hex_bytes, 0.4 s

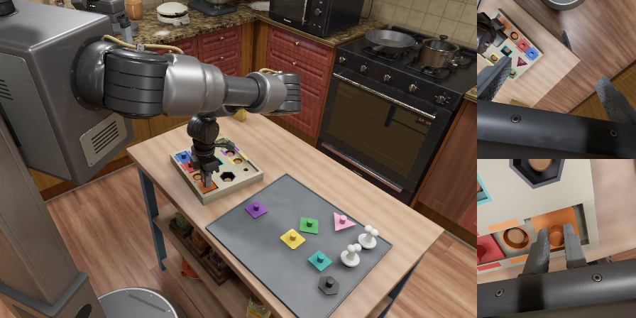R -90 779 824, 0 100 0, 49 0 -87, 19. L -326 341 859, 0 100 0, -92 0 38, 110. Base. Camera 832, 2 64 77, 100 -2 0

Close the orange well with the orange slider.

7F972C7FE800800800FFE800800800800800800000800800800
